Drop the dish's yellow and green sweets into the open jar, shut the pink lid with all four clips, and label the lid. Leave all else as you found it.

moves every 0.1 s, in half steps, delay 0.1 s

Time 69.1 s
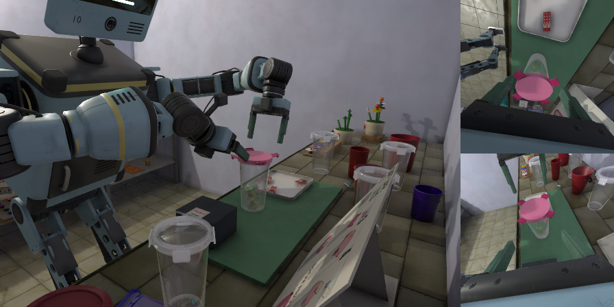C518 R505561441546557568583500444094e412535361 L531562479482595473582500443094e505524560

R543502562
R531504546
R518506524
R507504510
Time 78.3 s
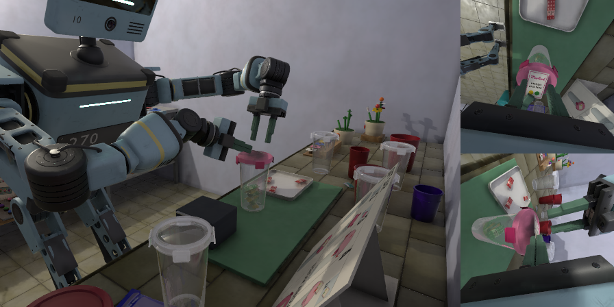C518 R518564464581538544528408528000e425555379 L526562472480594472582500443033e505524557

R500504500 L491526489e501504498
L495524495
L499520498
L500520500
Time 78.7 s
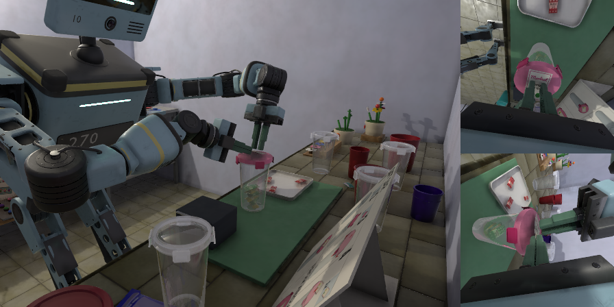C518 R518565464581538544528408528000e425555380 L524568469480594472582500443012e506526555

L502514501
L500510500
L500510500
hold
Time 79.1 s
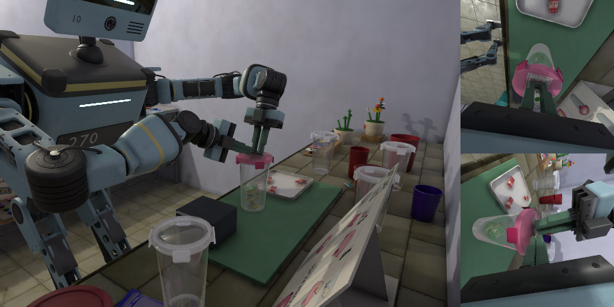C518 R518565464581538544528408528000e425555380 L524570469481594472582500443012e506527556

L500510500500500500500
hold
hold
R500500500500500500512
hold
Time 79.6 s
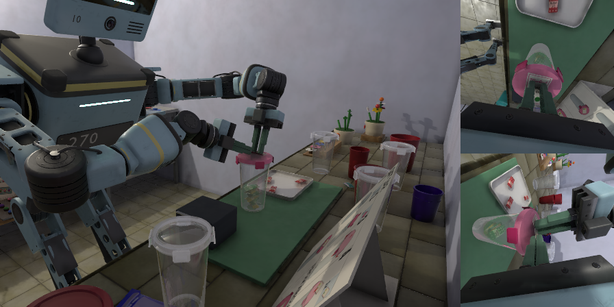C518 R518565464581538544528408528002e425556380 L524570469481594471582500443012e506527556

hold
hold
R499498498
R493496494
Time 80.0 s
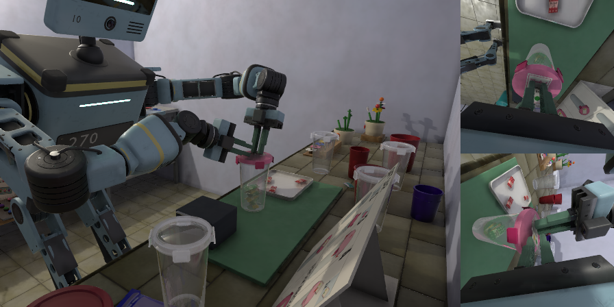C518 R518565464581538544528408528012e425556380 L524570469481594472582500443012e506527556

R485494485
R477496479 L500508500
R463492469502500501513 L498502499
R447482460 L497492497
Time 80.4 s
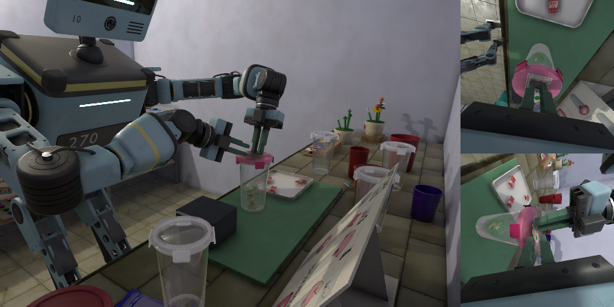C518 R515564461581538544528408528012e423555377 L524570469481594472582500443012e506527556

R437472457500500500522 L489486487
R432466460 L481488472
R441468467500500500511e459474455 L481500472
R458474473e468476466 L490514485
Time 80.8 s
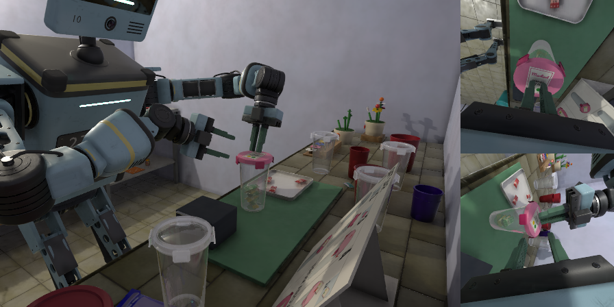C518 R500558452581538544528408528048e411552364 L521568465481594472582500443012e507527553

R475486485 L499518498
L502512501
R498498499 L502508501
hold
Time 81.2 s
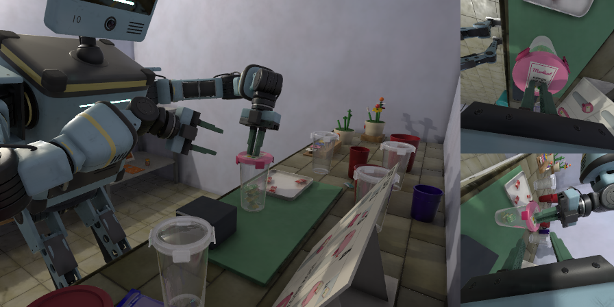C518 R495555449581538544528408527050e408551361 L520570464481594472582500443012e507527552

L500502500
L499492498
L492486485e501486490
L483488472
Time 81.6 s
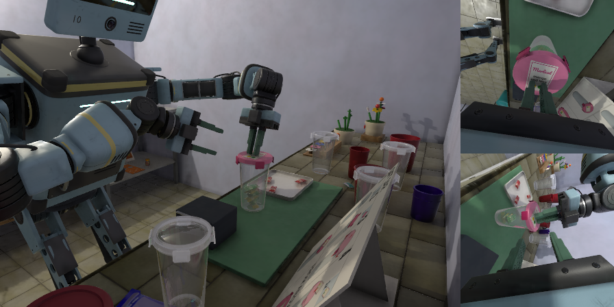C518 R495555449581538544528408528050e408551361 L520568463481594472582500443012e507526551

L480502474
L490514485
L499516498
L501512502
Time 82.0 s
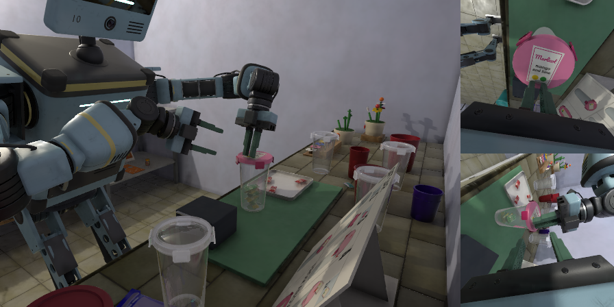C518 R495555449581538544528408528050e408551361 L517570459481594472582500443012e507526549

L501508502
hold
hold
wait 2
L501490502
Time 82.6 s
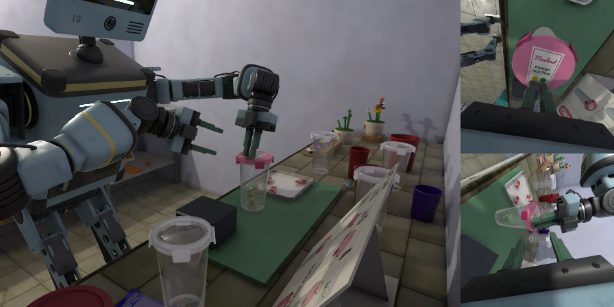C518 R495555449581538544528408528050e408551361 L517570459481594471582500443012e507527549

L503472505500500500511
L515458521500500500500
R500500500 L528456541500500500519
L539460559e492484535
